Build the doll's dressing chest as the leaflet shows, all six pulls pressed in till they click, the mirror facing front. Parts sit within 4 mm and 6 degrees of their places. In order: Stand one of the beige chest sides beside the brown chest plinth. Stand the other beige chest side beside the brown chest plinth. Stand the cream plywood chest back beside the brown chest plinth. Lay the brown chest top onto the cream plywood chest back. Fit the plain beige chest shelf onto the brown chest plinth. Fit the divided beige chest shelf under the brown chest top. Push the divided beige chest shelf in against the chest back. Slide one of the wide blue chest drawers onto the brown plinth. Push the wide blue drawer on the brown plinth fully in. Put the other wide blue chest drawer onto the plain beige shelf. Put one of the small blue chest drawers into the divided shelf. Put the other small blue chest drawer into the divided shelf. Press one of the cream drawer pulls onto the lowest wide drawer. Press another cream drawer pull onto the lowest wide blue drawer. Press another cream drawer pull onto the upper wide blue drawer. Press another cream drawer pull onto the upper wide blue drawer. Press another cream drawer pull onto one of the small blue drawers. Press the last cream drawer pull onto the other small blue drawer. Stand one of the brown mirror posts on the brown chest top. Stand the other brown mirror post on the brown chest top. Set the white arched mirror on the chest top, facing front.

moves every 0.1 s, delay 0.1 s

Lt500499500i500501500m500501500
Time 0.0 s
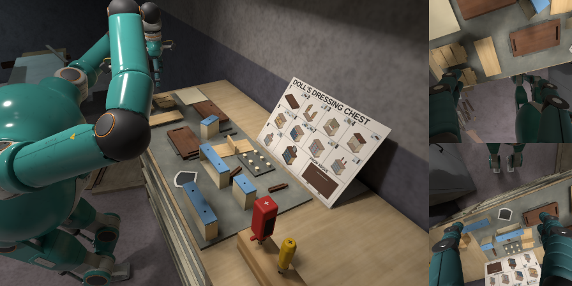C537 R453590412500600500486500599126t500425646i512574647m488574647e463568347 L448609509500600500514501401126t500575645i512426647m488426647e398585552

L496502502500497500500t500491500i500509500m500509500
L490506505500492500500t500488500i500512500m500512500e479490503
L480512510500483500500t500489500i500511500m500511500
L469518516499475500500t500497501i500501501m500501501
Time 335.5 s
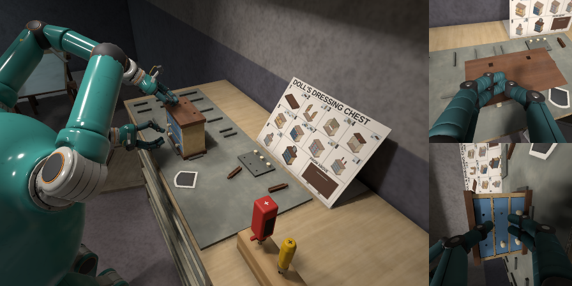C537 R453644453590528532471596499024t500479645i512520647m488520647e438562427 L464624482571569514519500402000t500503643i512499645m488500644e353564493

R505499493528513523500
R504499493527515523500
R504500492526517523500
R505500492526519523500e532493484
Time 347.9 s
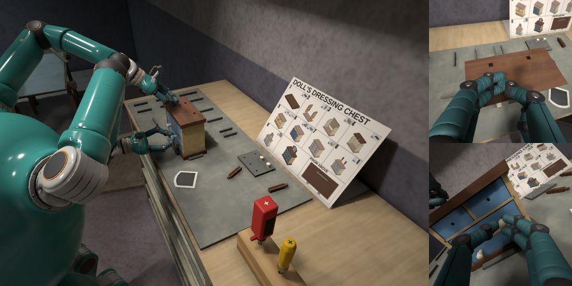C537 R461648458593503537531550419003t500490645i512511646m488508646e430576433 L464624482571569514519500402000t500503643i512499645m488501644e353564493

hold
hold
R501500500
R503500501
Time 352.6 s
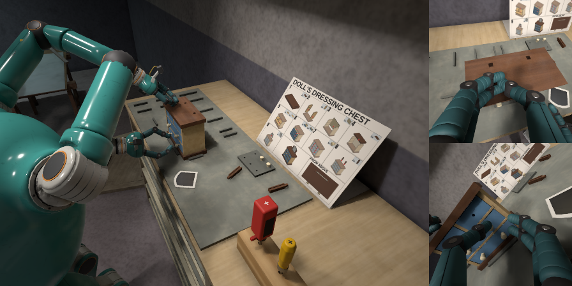C537 R461646444591523535505577436026t500477645i512520646m488520646e442567428 L464624482571569514519500402000t500503643i512499645m488501644e353564493

R515495473521508523500t500504499i500498499m500498499
R511497485513506514500t500506499i500496499m500496499
R507499494508504508500t500500501i500501501m500501500
R506499497506504506500 L500501501
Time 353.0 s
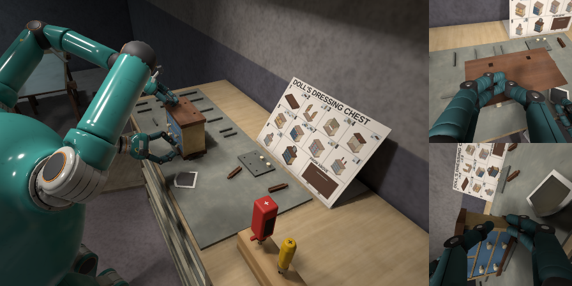C537 R466645436587537534480588456018t500482644i512517646m488517646e455561421 L464624482571569514519500402000t500503643i512499645m488501644e353564493

R507500497505503506500t500497501i500503501
R507500497505503506500
R507499497505503506500
R504501498504502506500e491483493
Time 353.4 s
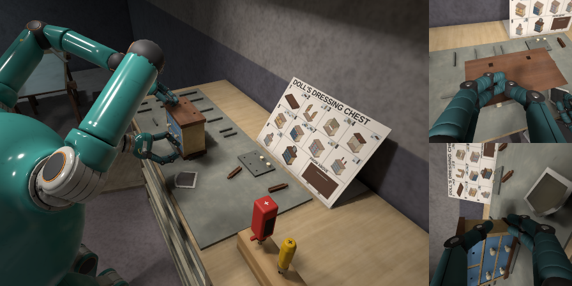C537 R469645435585542533470588464024t500479645i512520647m488520646e462559417 L464624482571569514519500402000t500503643i512499645m488501644e353564493

R503502498504501506500e439460495
R512498498507505508500e423452488
R523495499512511514500e464462477
R529499500515513519500e534478469
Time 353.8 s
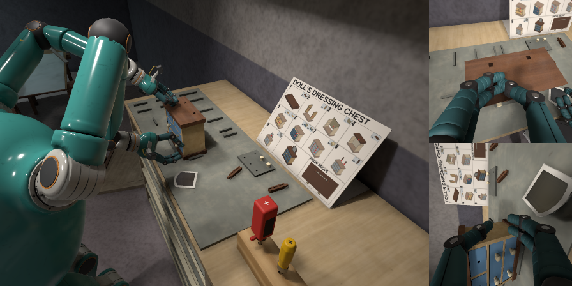C537 R474644434581549532456587478024t500479645i512520647m488520646e440543412 L464624482571569514519500402000t500503643i512499645m488501644e353564493

R532502502515514521500e580494459
R535503503515515521500e590505449
R536501505516517521500e580512442
R537502506515519521500e572523438
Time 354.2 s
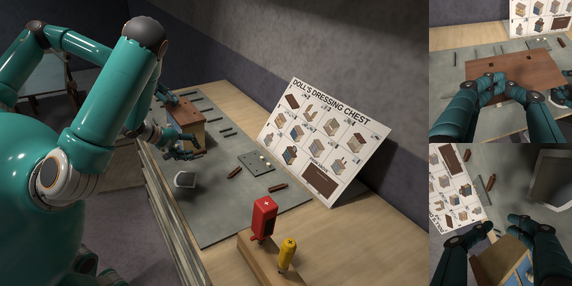C537 R488646435570566528430570510024t500479645i512520647m488520646e474543392 L464624482571570514519500402000t500503643i512499645m488501644e353564493

R539502507515520522500e566535435
R542502506515523523500e556543438
R544502506514525523500e543546447
R544503507512527522500e531543461 L500500500
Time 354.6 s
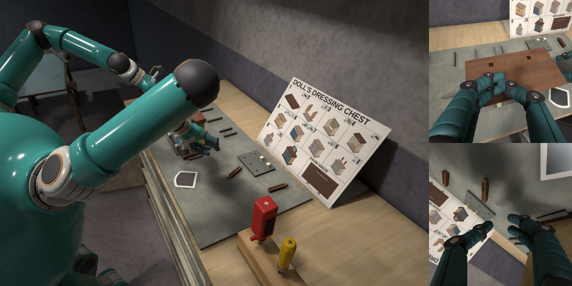C537 R505647438553581523421538548024t500479645i512520647m488520646e498560366 L464624482571569514519500402000t500503643i512499645m488501644e353564493

R544502507510528522500e519533477
R544502506509529522500
R544502507508530521500 L500501500
R543502507505531520500
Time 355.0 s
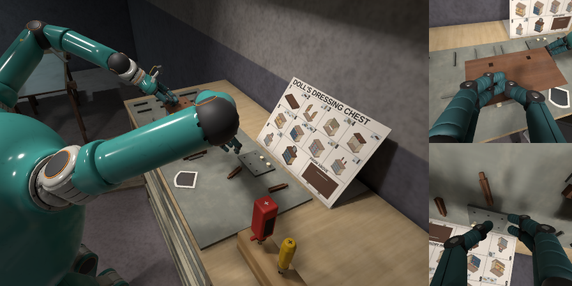C537 R523648441532593516443506582024t500479645i512520647m488520646e504570361 L464624482571569514519501402000t500503643i512499645m488501644e353564493

R543503508503531519500
R542503507502531518500
R540503506501530517500
R535507505501526515500
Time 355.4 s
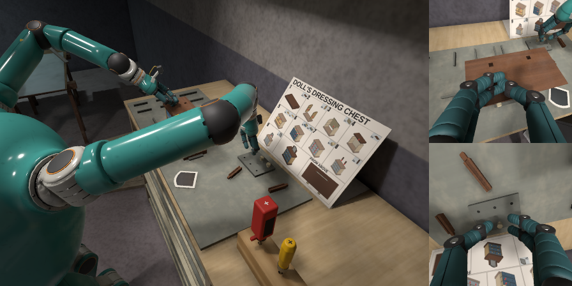C537 R540649444510599509485493599024t500479645i512520647m488520646e505577372 L464624482571569514519501402000t500503643i512499645m488501644e353564493

R530512505501522512500
R519515503501514507500
R507515501
R501509500500501500500
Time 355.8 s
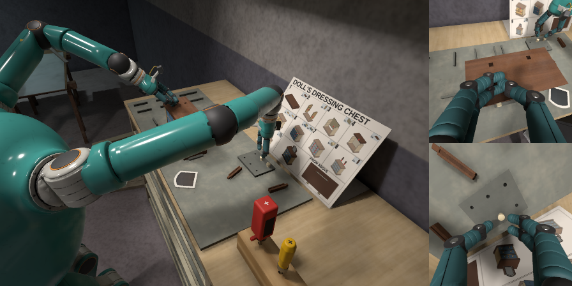C537 R548655445499600509507491599024t500479645i512520647m488520646e505585380 L464624482571569514519500402000t500503643i512499645m488501644e353564493

R500504500
hold
R501500500
hold
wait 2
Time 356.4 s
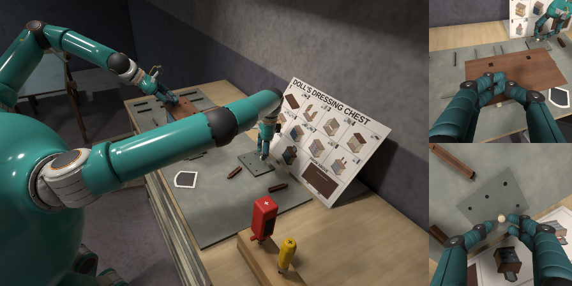C537 R548656445499600509507491599024t500479645i512520647m488520646e505586381 L464624482571569514519500402000t500503643i512499645m488501644e353564493

R500505500e498498502
R500510500
R500512500
R500513500
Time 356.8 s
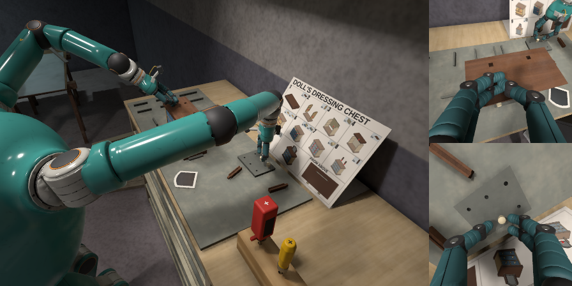C537 R548660445499600509507492599024t500479645i512520647m488520646e505587381 L464624482571569514519500402000t500503643i512499645m488501644e353564493

hold
R500503500
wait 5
R500500501
Rt500504500i500496500m500496500
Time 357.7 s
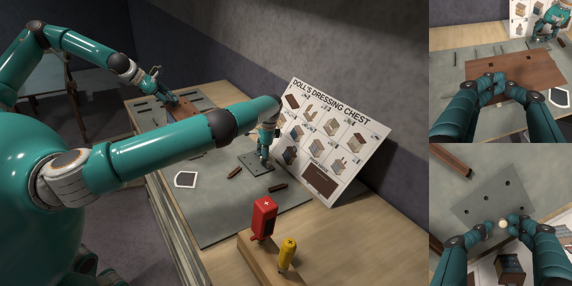C537 R548661445499600509507491599024t500479645i512520647m488520646e505588382 L464624482571569514519500402000t500503643i512499645m488501644e353564493

Rt500505500i500495500
Ri500495500m500495500
Rt500505500i500495500m500495500
Rt500505500i500495500m500495500
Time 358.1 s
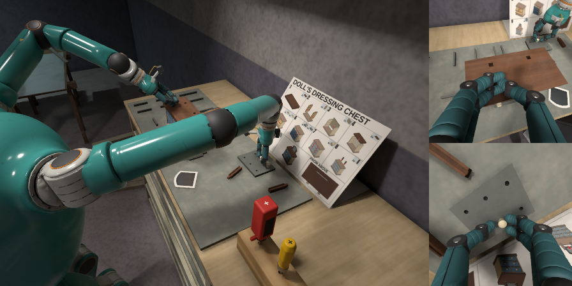C537 R548662445499600509507491599014t500484645i512515647m488515646e505588382 L464624482571569514519500402000t500503643i512499645m488501644e353564493

Rt500505500i500495500m500495500
Rt500505500i500495500m500495500
Rt500499500i500495500m500495500
Rt500502499i500498499m500499499
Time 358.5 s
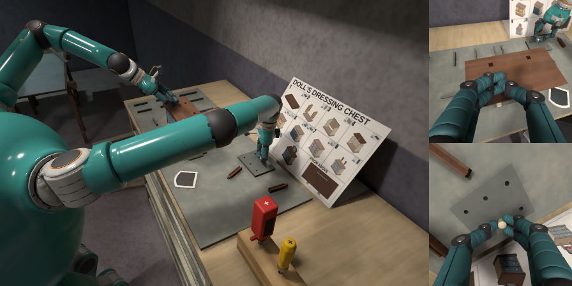C537 R548661445499600509507491599007t500487646i512511647m488511647e505588382 L464624482571569514519500402000t500503643i512499645m488501644e353564493

Rt500506497i500496498m500497498
Rt500510496i500495497m500496498
Rm500495498
Ri500494497m500495498
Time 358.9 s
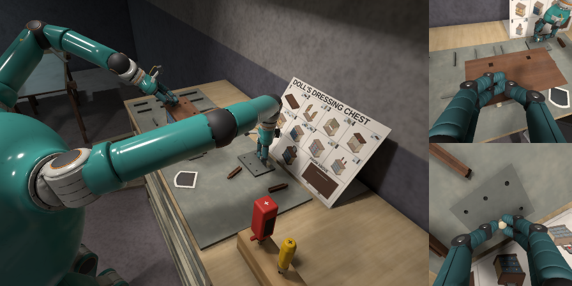C537 R548662445499600509507491599004t500489645i512510647m488510646e505588382 L464624482571569514519500402000t500503643i512499645m488501644e353564493

Ri500493497
hold
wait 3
R500497500
R499493500500499500500
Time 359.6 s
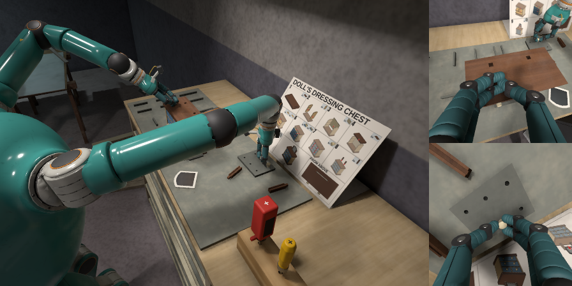C537 R548661445499600509507491599004t500489645i512510646m488510646e505587382 L464624482571569514519500402000t500503643i512499645m488501644e353564493

R497485500500498499500
R494479499500496497500
R482480498500489493500
R470487497500482490500
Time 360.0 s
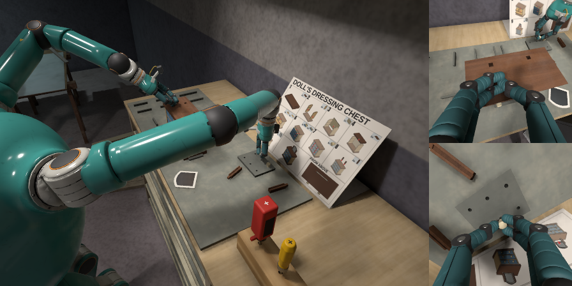C537 R546655445502600509502491600004t500489645i512510646m488510646e505581377 L464624482571569514519500402000t500503643i512499645m488501644e353564493

R460490496500477487500
R454491495500474485500e497476471
R449490495499471483500
R446490495497469481500
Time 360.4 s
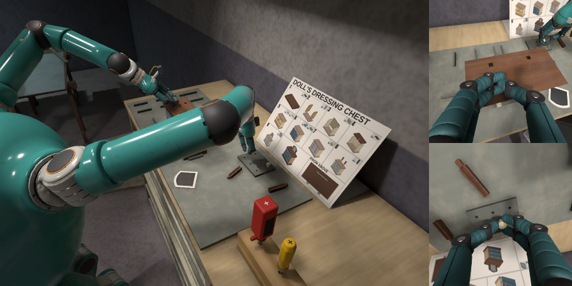C537 R529650443520597513466495594004t500489645i512510646m488510646e504571364 L464624482571569514519500402000t500503643i512499645m488501644e353564493

R444490495495468480500
R443490494493469480500
R443489494492470479500e495491509
R444490494491471478500e491489522
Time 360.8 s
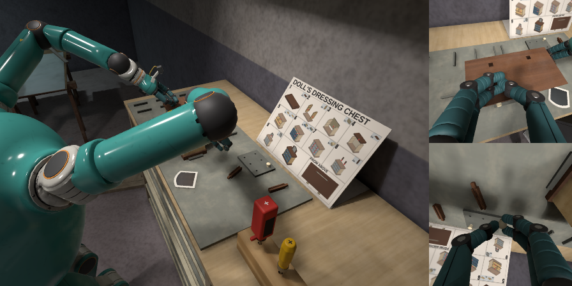C537 R505645441542589520429518568004t500489645i512510646m488510646e502566363 L464624482571569514519500402000t500503643i512499645m488501644e353564493

R444490494488472477500
R444490495487473477500
R444490495485475476500
R444490495484477475500e452476568
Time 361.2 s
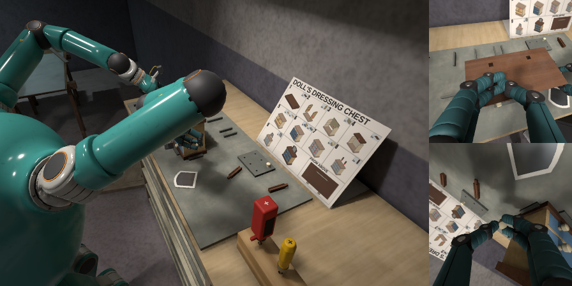C537 R482640438561574528421554530003t500489645i512510646m488510646e492558383 L464624482571570514519500402000t500503643i512499645m488501644e353564493

R444490495482478475500e439478569
R445491494481479475500e428483564
R449492498481481474500
R454493505480482474500
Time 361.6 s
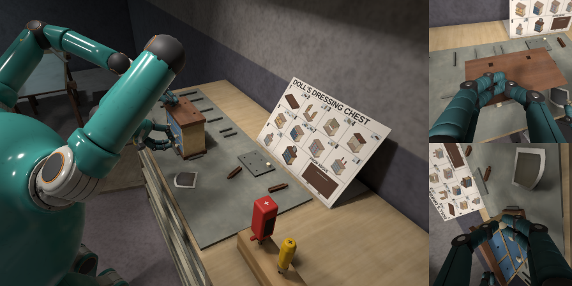C537 R459635436576556533445583488003t500489645i512510646m488510646e463551410 L464624482571570514519500402000t500503643i512499645m488501644e353564493

R465497517478484474500e429503532
R479501532478486473500e442508524
R490504544477488473500e457517521
R497506551476490473500e466523520
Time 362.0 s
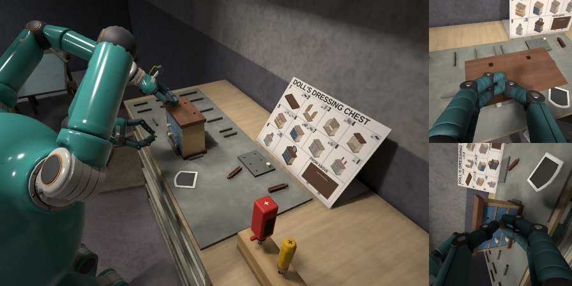C537 R446634446586534537486587452003t500490645i512510646m488510646e437555422 L464624482571569514519500402000t500503643i512499645m488501644e353564493

R500507554476492473500e468526518
R500507553476494474500
R502506546479495477500
R507503537485496483500
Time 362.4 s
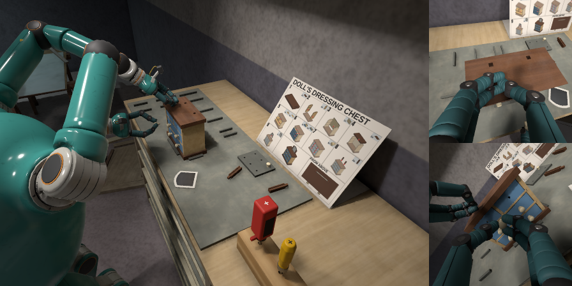C537 R446636468592513537521562425003t500490645i512510646m488510646e425566429 L464624482571569514519500402000t500503643i512499645m488501644e353564493

R511503526491498490500 L501501500
R514501515e510508504
R512501507
R507500503500499500500
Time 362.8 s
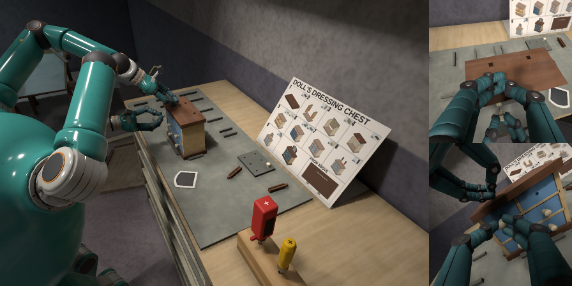C537 R450637477593505537530550419003t500490645i512510646m488510646e427570431 L464624482571569514519500402000t500503643i512499645m488501644e353564493

R502501501
hold
hold
hold
hold
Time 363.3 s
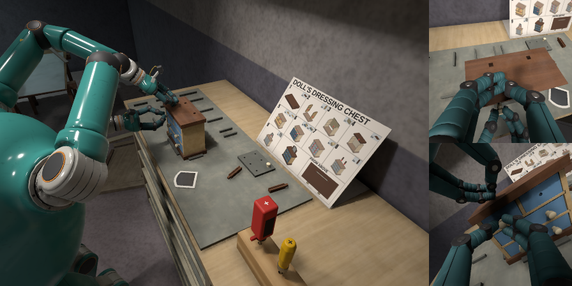C537 R451637478592505538531550419003t500490645i512510646m488510646e427570431 L464624482571569514519500402000t500503643i512499645m488501644e353564493

hold
R501500500500499500500
R502500499500497500500
R502500499501496500500
R503500501
R503500502
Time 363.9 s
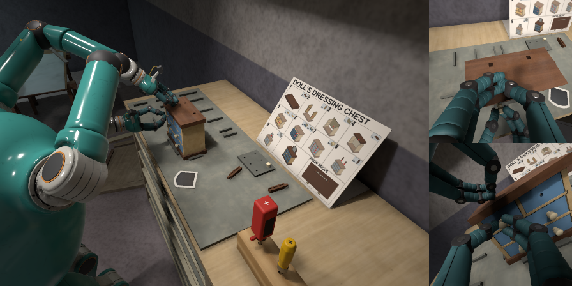C537 R452637478591505542534550421003t500490645i512510646m488510646e428569431 L464624482571569514519500402000t500503643i512499645m488501644e353564493

R503500502
R503500501
R504500502
R504500502
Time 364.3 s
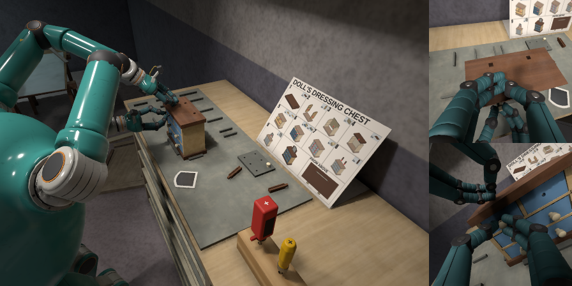C537 R453637478591505542534551421003t500490645i512510646m488510646e428569431 L464624482571569514519500402000t500503643i512499645m488501644e353564493

R504500502
R504501502
R503501502
R500500500
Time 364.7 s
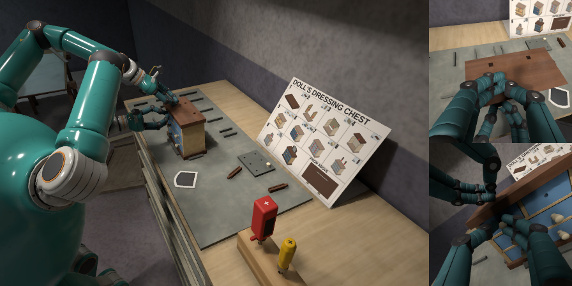C537 R454637479591505542534551421003t500490645i512510646m488509646e429569431 L464624482571569514519500402000t500503643i512499645m488501644e353564493

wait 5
Rt500506498
Rt500503499i500497499m500498499
Rt500499500i500501500m500501500
Rt500498500i500502500m500502500
Rt500497500i500503500m500503500
Rt500496500i500504500m500504500
